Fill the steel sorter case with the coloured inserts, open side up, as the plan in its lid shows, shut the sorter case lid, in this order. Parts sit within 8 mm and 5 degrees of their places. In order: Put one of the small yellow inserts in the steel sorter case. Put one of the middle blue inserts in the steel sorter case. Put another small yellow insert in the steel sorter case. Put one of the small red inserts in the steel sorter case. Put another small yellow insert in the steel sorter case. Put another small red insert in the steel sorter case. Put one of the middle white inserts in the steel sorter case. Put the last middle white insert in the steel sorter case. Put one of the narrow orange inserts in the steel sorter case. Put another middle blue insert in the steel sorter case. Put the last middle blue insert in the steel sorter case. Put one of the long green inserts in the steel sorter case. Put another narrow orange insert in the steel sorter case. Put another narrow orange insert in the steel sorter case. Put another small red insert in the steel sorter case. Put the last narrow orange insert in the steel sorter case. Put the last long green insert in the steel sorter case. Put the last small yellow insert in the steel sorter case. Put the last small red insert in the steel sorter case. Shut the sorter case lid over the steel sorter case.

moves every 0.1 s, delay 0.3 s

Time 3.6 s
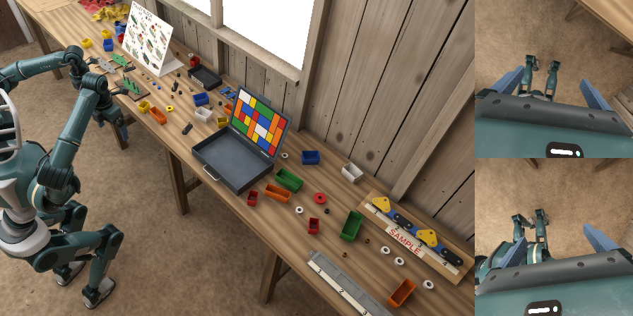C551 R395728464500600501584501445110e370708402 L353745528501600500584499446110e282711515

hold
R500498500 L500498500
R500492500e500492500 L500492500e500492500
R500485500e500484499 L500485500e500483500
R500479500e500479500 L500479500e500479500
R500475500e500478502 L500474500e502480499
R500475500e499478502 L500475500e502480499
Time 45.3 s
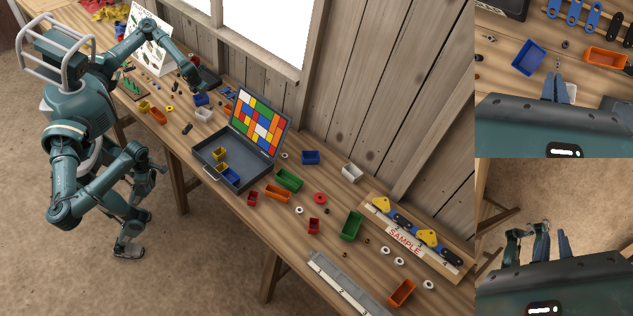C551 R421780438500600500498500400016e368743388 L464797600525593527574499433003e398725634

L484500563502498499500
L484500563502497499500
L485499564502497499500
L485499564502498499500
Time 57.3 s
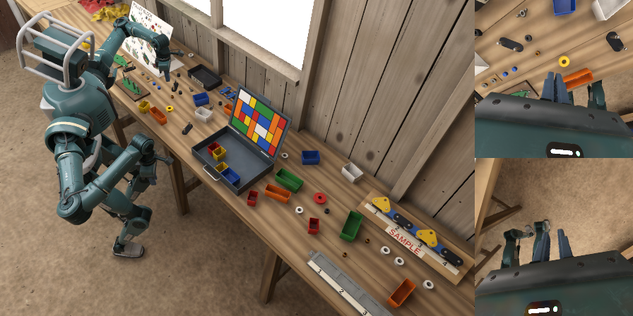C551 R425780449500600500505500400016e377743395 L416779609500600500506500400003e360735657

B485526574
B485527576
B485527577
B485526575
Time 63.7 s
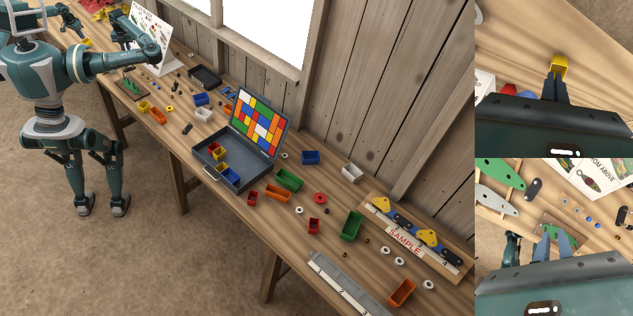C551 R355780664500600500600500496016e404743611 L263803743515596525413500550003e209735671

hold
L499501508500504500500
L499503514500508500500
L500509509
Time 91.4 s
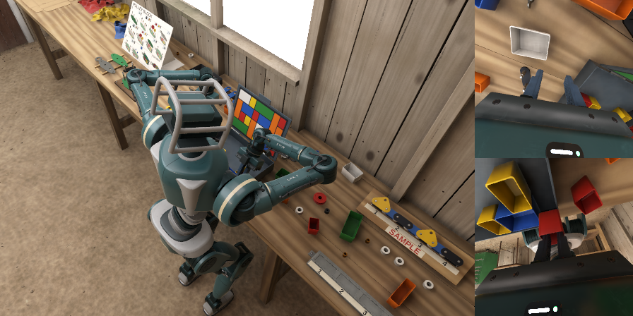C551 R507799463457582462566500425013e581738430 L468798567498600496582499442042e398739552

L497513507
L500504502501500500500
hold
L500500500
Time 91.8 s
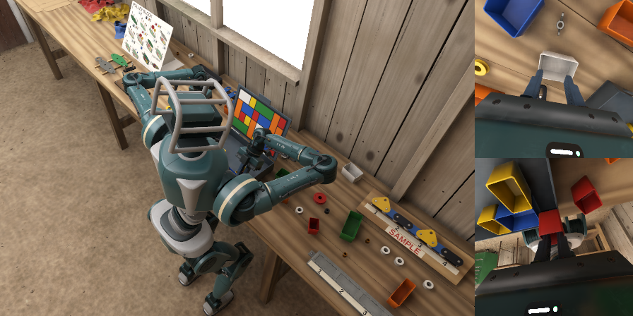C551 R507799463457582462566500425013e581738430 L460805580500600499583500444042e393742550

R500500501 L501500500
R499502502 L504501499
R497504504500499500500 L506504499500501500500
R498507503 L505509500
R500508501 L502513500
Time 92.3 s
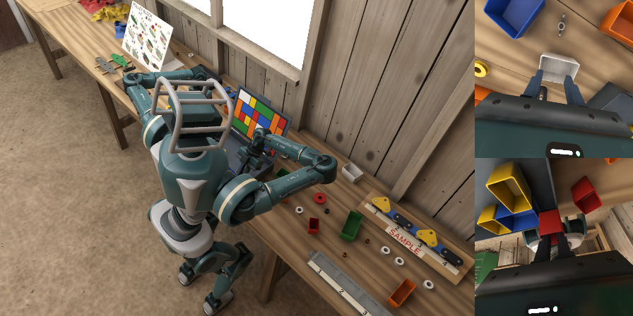C551 R507799464457582462566500425013e581738430 L460806581500600500583500444042e393742550

R500509500 L500515500
R500508500 L499515500
R500505500 L500510500
L500505500500500500514
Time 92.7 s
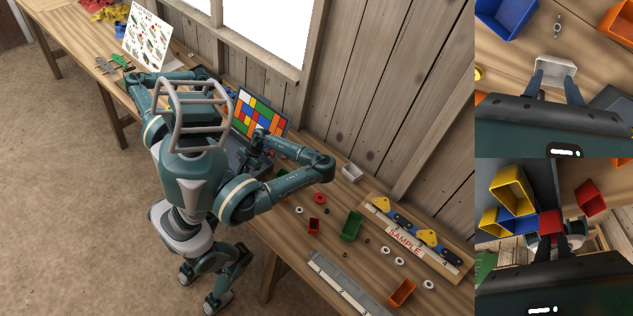C551 R507802465457582461567500425013e580740432 L462809580500600500583500444042e395742551

L500502500
hold
hold
hold
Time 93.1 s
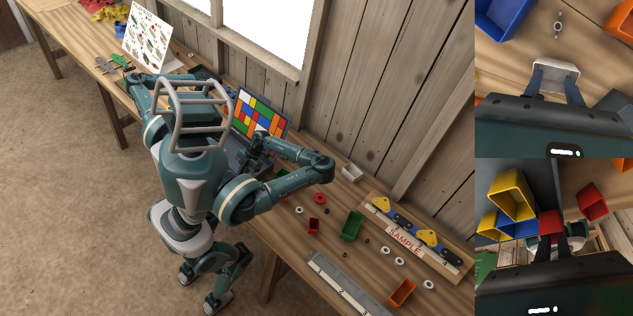C551 R507804465457582461567500425013e580741432 L462814580500600500583500444043e396743551

hold
R500508500
R500515500
R500517500
R500517500
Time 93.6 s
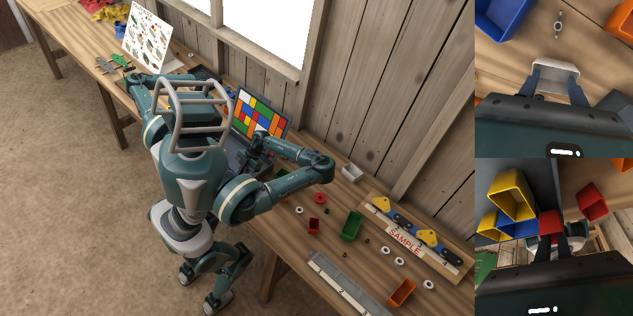C551 R507804465457582462567500425013e580741432 L462814580500600500583500444053e395743551

R500513500
R500508500
R500504500
R500504500500500500493
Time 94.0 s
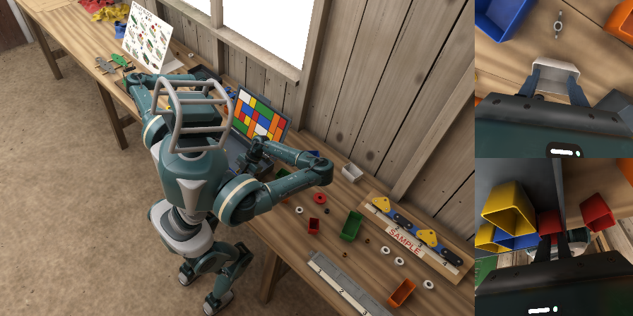C551 R507812465457582461567500425013e580746433 L462814580500600500583500444053e395743551

hold
hold
hold
hold
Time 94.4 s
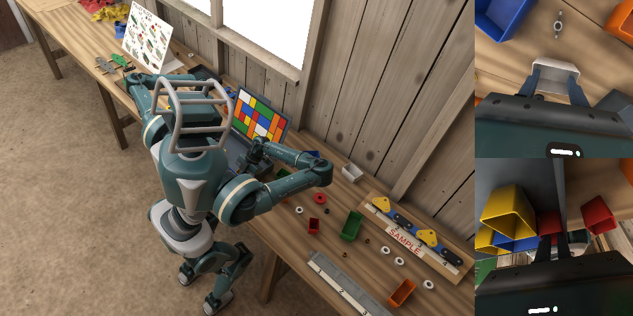C551 R507813465456581461567500426008e580747433 L462814580500600500583500444053e395743551

hold
R500487500 L500490500
R504475501e502482496 L500477499e497499499
R521469503502501497500 L501461495500502500500
R540469505504502495539 L503453488500503500500e496491496
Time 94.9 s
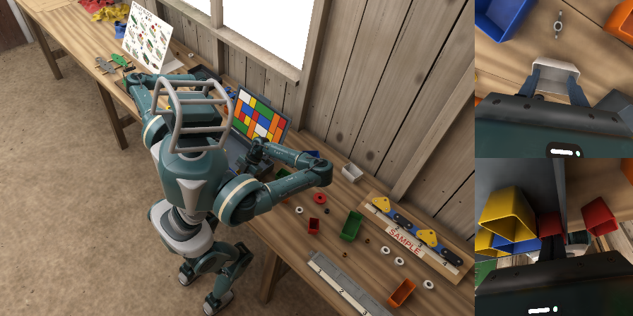C551 R507813465457581461567500426003e580747433 L462814580500600500583500444053e395743551

R554479506506502494500 L509459472500504500500
R561490508507502492500 L513473457500505500500
R564497509507503490500 L519488450500506500500
R565500510508503489500e505490473 L526497450500507500500
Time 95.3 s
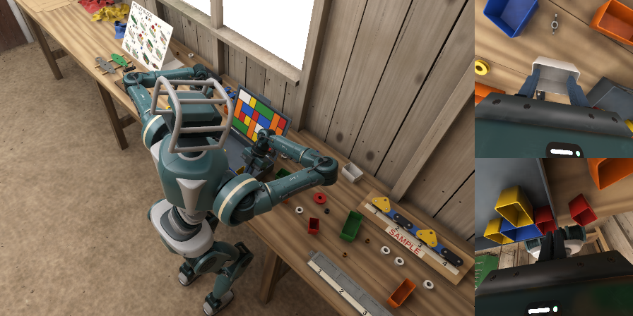C551 R516801466459584465566500424006e582738427 L463799578500600500581500442053e394741550

R566501510509503489500 L535500455499507501500e531484514
R566501510509503488500 L542501462499507500500e544481516
R566501509509503487500 L547505469499506500500
R565500510509503487500 L546511474499505500500
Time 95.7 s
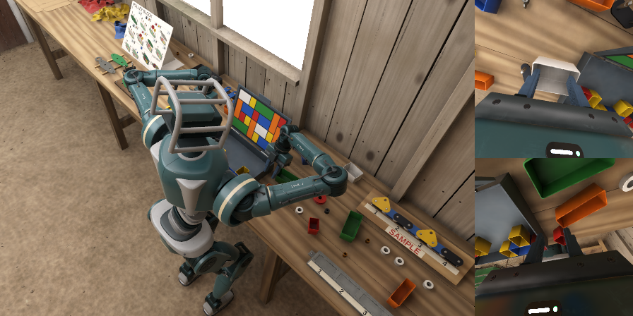C551 R544798470470593477562500422042e586733413 L471791558500600501576500435053e397738551

R566501510509504487500 L532516483500504500500
R566501510509504487500 L516518492
R565500510509503487500e500498494 L506512498
R566500510508503487500
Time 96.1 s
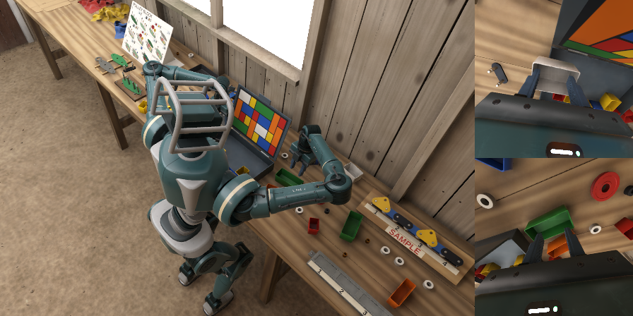C551 R573798474487599491558500419042e587732405 L491794543499600500569501428053e418731558

R566501510508503488500 L500501501
R565503510507503489500
R564507511506503489500
R559512511506502490500
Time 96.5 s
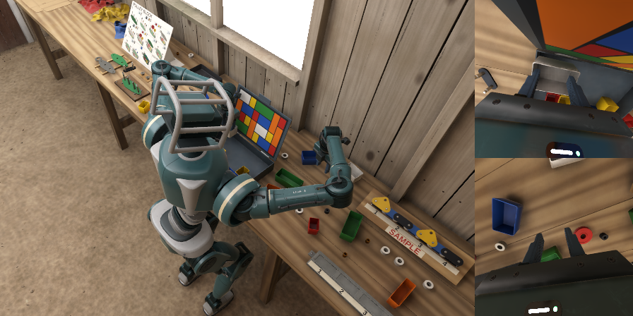C551 R603798478506600504554500416042e587732403 L495799541499600500568501427053e424732559

R543517509505501493500
R524519507503501496500
R510513505
hold
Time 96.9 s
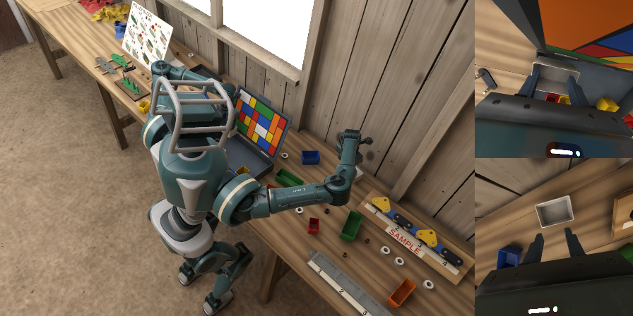C551 R631801482522597513550500414042e587737408 L495799541500600500568500427053e424732559

R500500501500500499500
hold
hold
R500502503500497500500 L500503500
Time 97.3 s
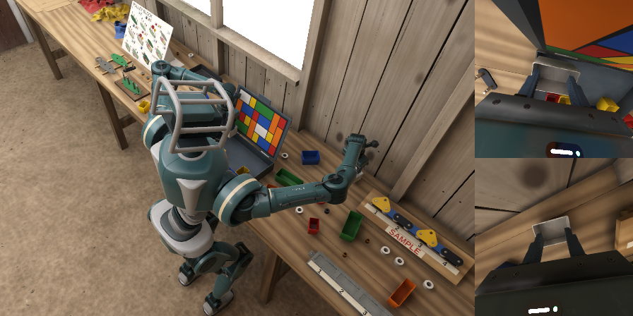C551 R638806484525596515550500413042e587741411 L495799541500600500568500427053e424732559

R501504505500495500500 L500507500500501500500
R501509504 L500510500
R501513502 L500512500
R500515500 L500515500
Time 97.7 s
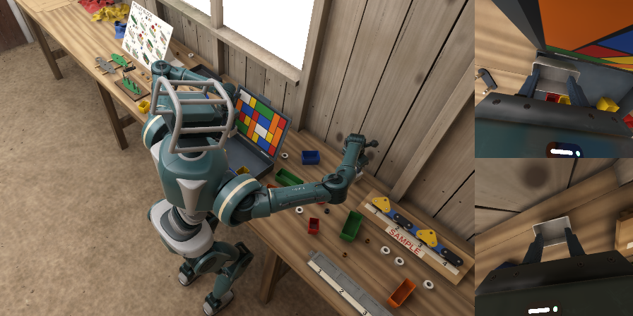C551 R638807484526595515551500414042e587741412 L495799541500600500568500427053e424733559

R500514500 L500518501
R500509500 L500518502
R500505500 L501517501
L500513500
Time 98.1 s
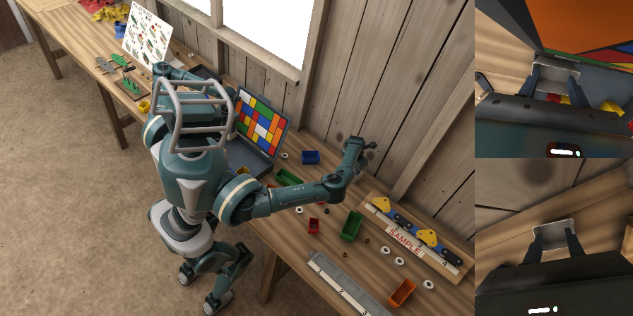C551 R638812485525596516553500415042e587744413 L495805541499600500567501426053e425735560

L500508500
L500504500
hold
R500500500500500500515 L500500500499500500490
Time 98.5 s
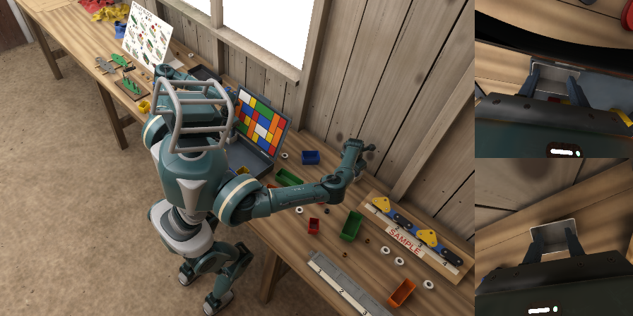C551 R638815485525596516553500415042e587745414 L495812542499600500567501426053e426738560

hold
L500500500500500500494
hold
L500500500
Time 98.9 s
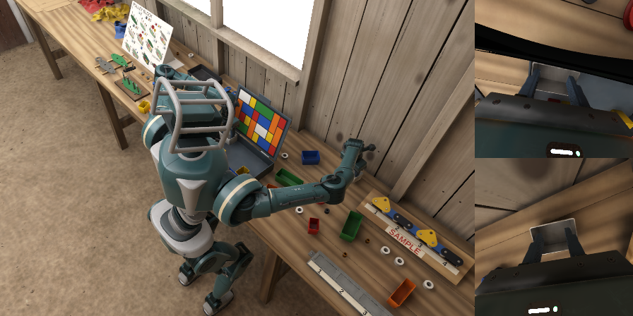C551 R638815485525596516553500415043e587745414 L495813542499600500567500426048e426738560

hold
hold
R497488498 L500488500e499491499
R492474495 L498475502
R480461493500499500500 L488466512
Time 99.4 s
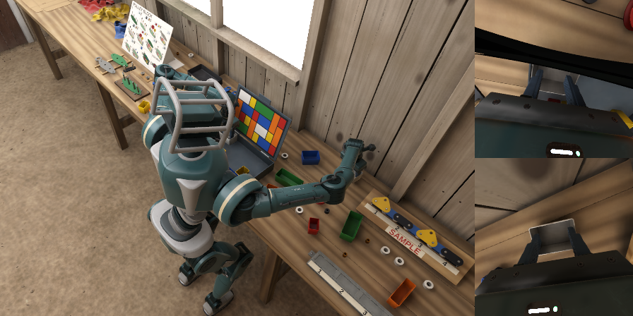C551 R638815485525596516553500415053e587745414 L495813542499600500567500426042e426738560

R467457492 L476465524500499500465
R453464494500498500500e499474473 L467476535500497500500
R443477495 L463490540499493501500
R438488496500498500500 L470498537496482504500
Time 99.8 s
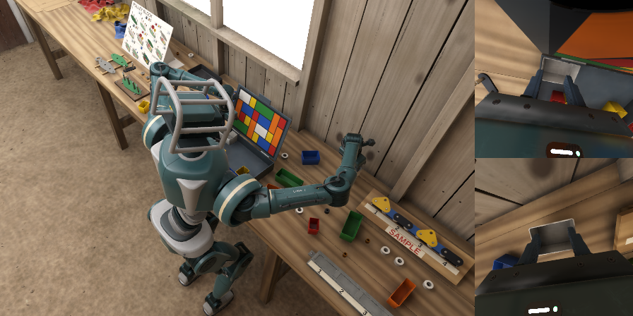C551 R632802483525595516554500416053e587739408 L492802546500600500567500426042e421734559

R437495498 L482500532494472506500
R436499499499498501500 L494501528493468505500
R435501499499497501500 L502501526492467504500
R435501500 L509500523491467503500e517496505
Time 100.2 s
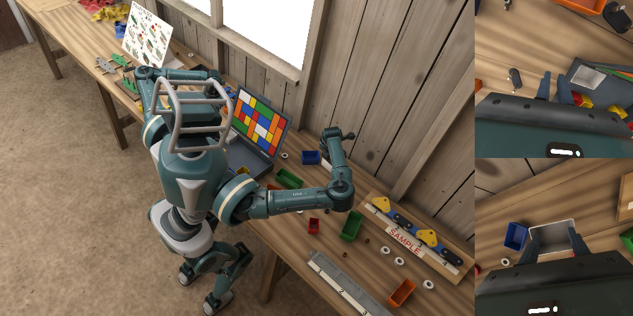C551 R606792481525595517556500417053e587731398 L478797562497600495581499441010e406736555

R435501499500498501500e498491516 L515500520491467502500e519496505
R435501499500497501500e497489522 L520499517491467501500e519499504
R435501500500497500500 L522500515491468499500e516502504
R435500501500497500500 L524502515492468498500e514502503
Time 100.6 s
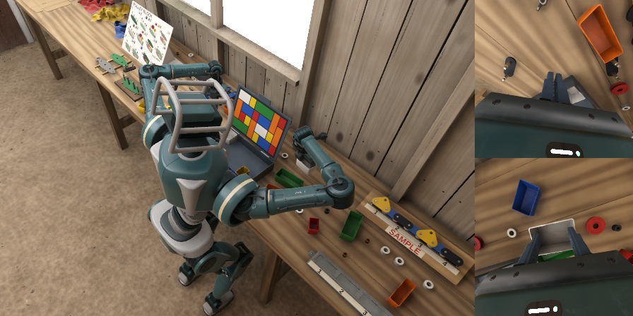C551 R578792481524595517559500419053e586728399 L479797573498598480599500488004e410736557

R435500501 L526503515492467497500
R436501503500498501500 L528507514492467495500
R436501506500497501500 L528512513493469495500
R437500511 L522516506495477496500
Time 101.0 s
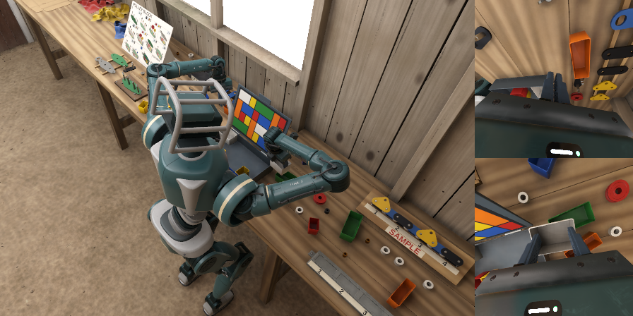C551 R549792480524595518562500422053e584723411 L489798580512594469593500538004e418736559

R438501516500498501500 L515516499497486497500
R442504523500498500500e459498555 L506510498499493498500
R448508527500498500500
R467515522
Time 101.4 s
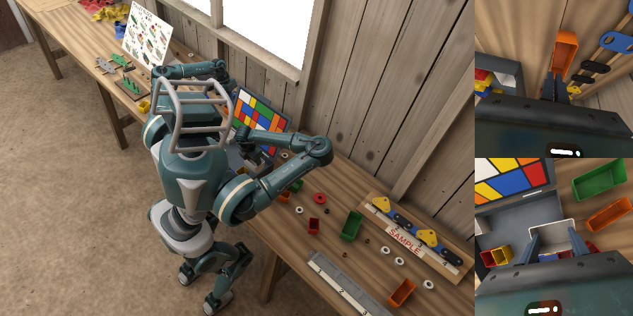C551 R521792484523596519564500424053e574720435 L500803584531590469570501571004e422740560

R486520514500499501500
R497514507
hold
L500500500
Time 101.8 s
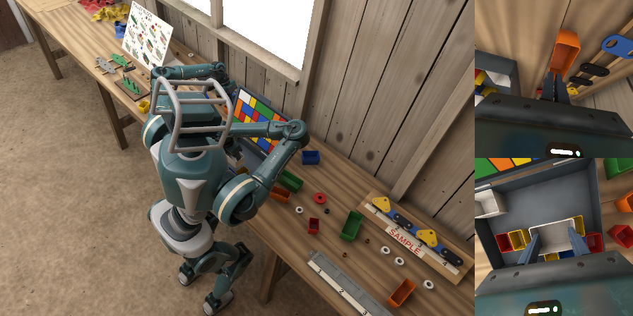C551 R502797493523596519566499425053e558722456 L501805583534589469567500574004e421741560

hold
hold
R500501499501499501500 L501502503
R500503498 L502504506
R500506499 L502508505
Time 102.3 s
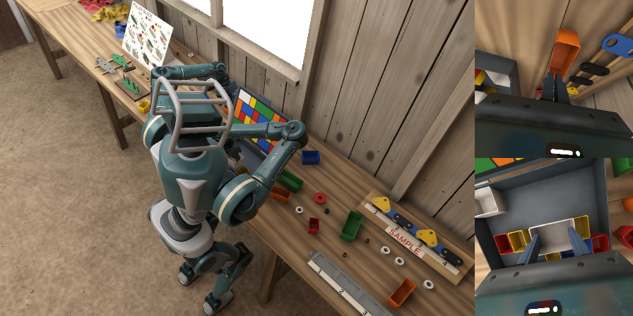C551 R502800494522596519566500425053e557724457 L501805583533589470567500574004e421741560

R500509500 L501513502500499500500
R500513500 L500515500
R500516499 L500514500
R500518498 L500510500
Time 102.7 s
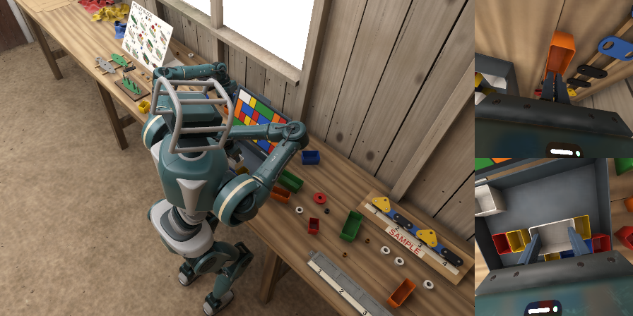C551 R502802494521596520567501426053e557725457 L501807585533589469567500574004e423742560

R500517499 L500506500
R500514499
R500511500
R500507500
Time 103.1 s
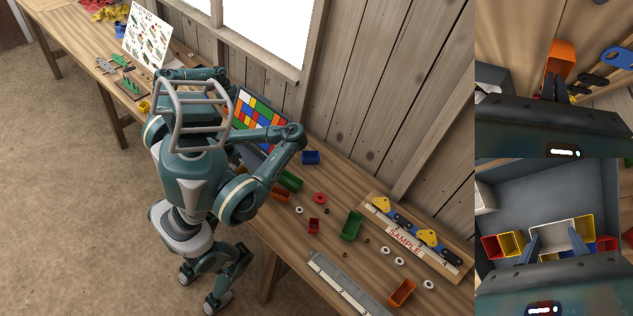C551 R502809493521596520567501426053e557729459 L501813585534589470567500574004e424744560

R500505500
hold
hold
hold
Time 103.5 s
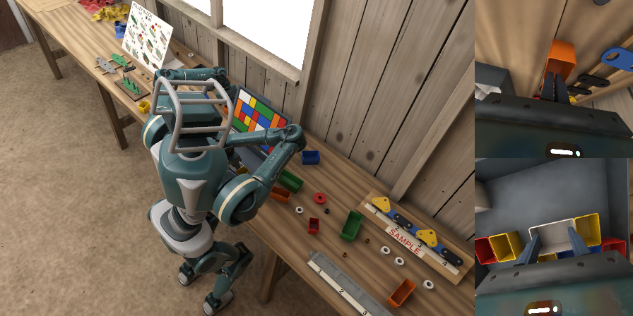C551 R502813493521596520567501426053e556731460 L501813585534589470567500574004e424744560

R499502500501499501490 L500500500500500500512
R499502500501499501490
R500502500500500500490
R500500500500501500497
hold
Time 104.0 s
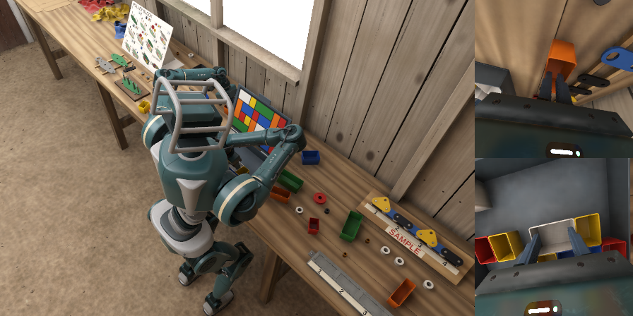C551 R502813493521596520568501426049e556731460 L501813585534589470567500574012e424744560

hold
hold
hold
hold
R501489500 L496489504
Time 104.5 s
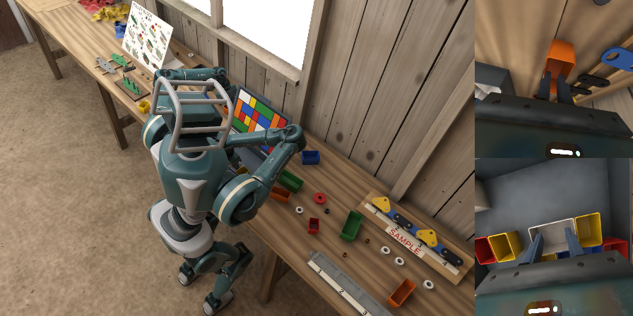C551 R502814493521596520567501426042e556732460 L501813585534589470567500574013e424744560

R503476499 L491476508e493488498
R518468496499500501500 L483461509
R535465492498499503475 L475453505
R547468490498500503500 L469460487
R552474490498501503500 L465474468500503500500
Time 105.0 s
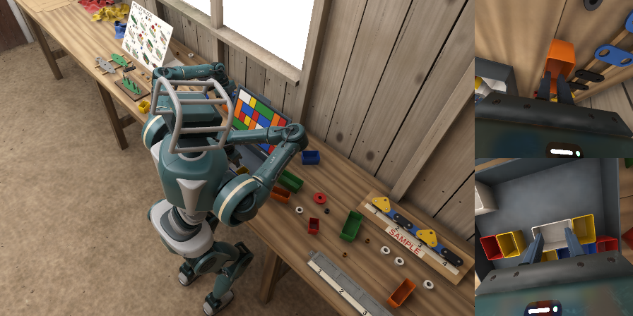C551 R503807493520596520567501426042e557729458 L498806587534589470567500574013e423742560

R554478490498501503500 L469488458500514500500
R556480490498502503500 L477497456500527500500
R557482491498503503500e520497450 L484501459499533501500e496498498
R557483493498504504500 L488501462499535501500
